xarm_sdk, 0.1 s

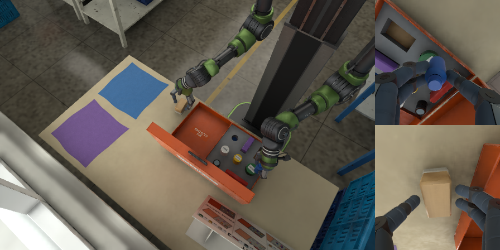R 401 -351 845, 20 3 -98, -14 99 0, 52, tips 0 -35 145, 12 34 147, -12 35 147. L 490 135 925, -1 -1 -100, 83 56 -1, 22, tips 0 19 145, 12 -20 146, -12 -20 146. Base. Camera 949 88 1964, -37 -27 -89, -60 80 1
right.set_servo_cartesian([401.4, -350.9, 844.7, -179.9, 11.9, -172.2])
right.set_gripper_position(353)
right.move_thumb(0.0, -34.9, 145.3)
right.move_index(11.5, 34.5, 146.6)
right.move_middle(-11.5, 34.7, 146.9)
left.set_servo_cartesian([490.0, 134.6, 925.4, -179.2, 0.0, 124.3])
left.set_gripper_position(147)
left.move_thumb(0.0, 19.0, 144.5)
left.move_index(11.5, -20.0, 146.3)
left.move_middle(-11.5, -19.8, 146.5)
base.move(0.0, 0.0, 0.0)

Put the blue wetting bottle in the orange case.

right.set_servo_cartesian([401.4, -350.7, 844.8, -180.0, 11.9, -172.2])
right.set_gripper_position(350)
right.move_thumb(0.0, -34.6, 145.3)
right.move_index(11.5, 34.1, 146.5)
right.move_middle(-11.5, 33.6, 146.8)
left.set_servo_cartesian([457.2, 78.0, 926.8, -178.7, 0.0, 114.3])
left.set_gripper_position(47)
left.move_thumb(0.0, 9.0, 141.1)
left.move_index(11.5, -10.9, 143.5)
left.move_middle(-11.5, -9.8, 143.4)
base.move(0.1, -0.1, 0.0)
